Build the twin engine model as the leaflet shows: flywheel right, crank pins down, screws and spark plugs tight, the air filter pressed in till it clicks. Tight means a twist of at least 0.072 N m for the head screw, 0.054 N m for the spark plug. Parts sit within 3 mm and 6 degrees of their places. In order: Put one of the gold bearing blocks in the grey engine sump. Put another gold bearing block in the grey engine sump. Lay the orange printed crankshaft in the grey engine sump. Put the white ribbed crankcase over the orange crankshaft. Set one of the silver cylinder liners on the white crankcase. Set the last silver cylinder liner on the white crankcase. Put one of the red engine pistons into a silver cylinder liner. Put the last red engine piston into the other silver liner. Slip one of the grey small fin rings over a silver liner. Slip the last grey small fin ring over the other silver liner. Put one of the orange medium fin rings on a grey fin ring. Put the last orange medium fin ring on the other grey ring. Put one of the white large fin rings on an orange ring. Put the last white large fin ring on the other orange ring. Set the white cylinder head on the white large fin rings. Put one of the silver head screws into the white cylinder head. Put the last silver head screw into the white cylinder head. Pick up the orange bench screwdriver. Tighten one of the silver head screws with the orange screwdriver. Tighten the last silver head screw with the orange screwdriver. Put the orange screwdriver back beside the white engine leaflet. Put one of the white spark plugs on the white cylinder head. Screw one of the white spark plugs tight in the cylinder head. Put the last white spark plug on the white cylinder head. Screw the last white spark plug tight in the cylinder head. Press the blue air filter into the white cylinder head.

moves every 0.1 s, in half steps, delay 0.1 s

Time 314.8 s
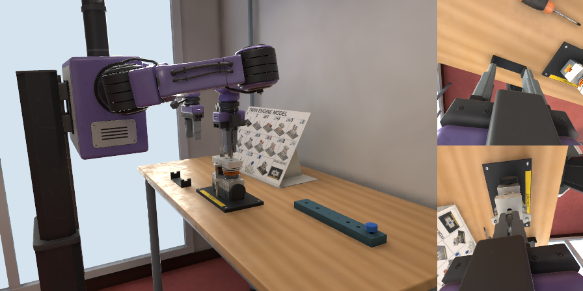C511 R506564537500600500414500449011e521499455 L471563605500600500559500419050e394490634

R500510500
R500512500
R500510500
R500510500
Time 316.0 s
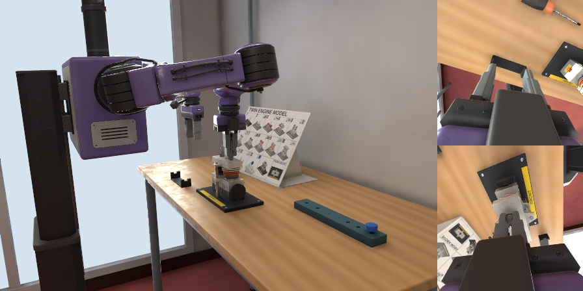C511 R507567537500600500401500489011e521496456 L471563605500600500559501419050e394490634

R500502500500646500500
R499502498500648500500e491458508
R499502498500646500500
R499502498500646500500
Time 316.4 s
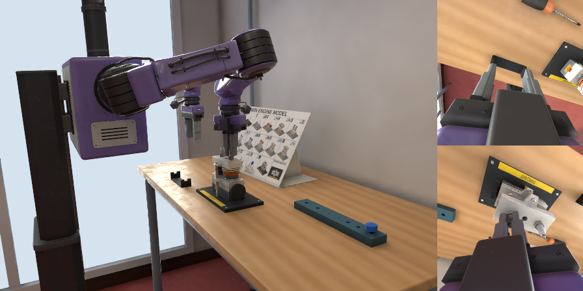C511 R507567537500600500434500575011e519489457 L471563605500600500559501419050e394490634

R497502499500646500500e483452514
R497502499500648500500
R497502499500648500500e479452516
R497502499500648500500
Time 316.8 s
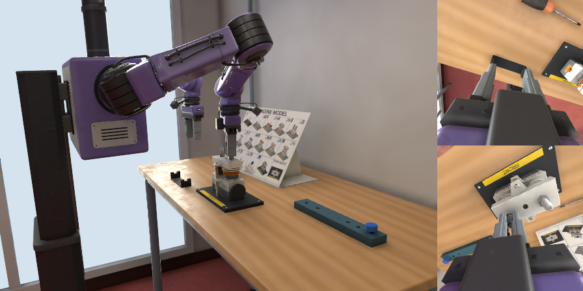C511 R507567536500600500514500599011e516480459 L471563605500600500559501419050e394490634

R496502500500648500500e474450522
R496502500500648500500
R496502500500646500500
R497502502500646500500e462446531
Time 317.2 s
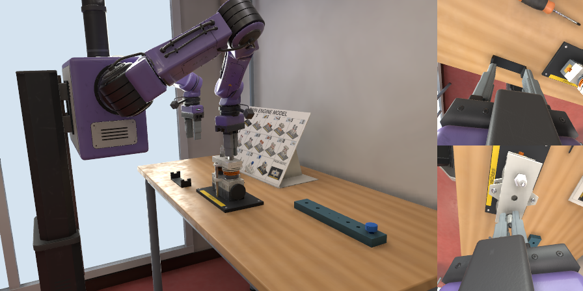C511 R507567536500600500578500562011e511471463 L471563605499600500558501419050e394490634

R497502502498646501500
R497502502498648501500
R497502502500648500500e451450540
R497502502500648500500
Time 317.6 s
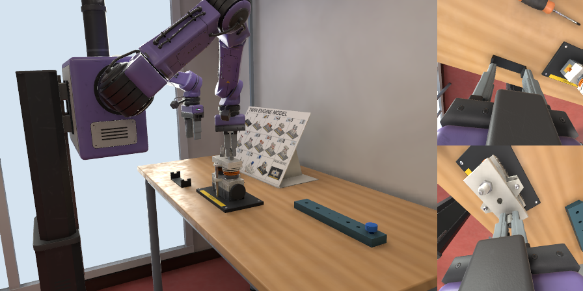C511 R507567536500600500596500471011e503462469 L471563605500600500559501419050e394490634

R497502502500646500500
R498502504500646500500
R498502504500646500500e439466547
R498502504500648500500
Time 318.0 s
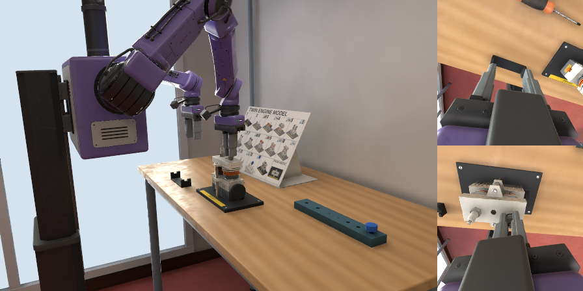C511 R506567536500600500540500409011e493455476 L471563605500600500559501419050e394490634

R498502504500648500500
R499502503500648500500
R499502503500646500500e438486545
R499502503500646500500
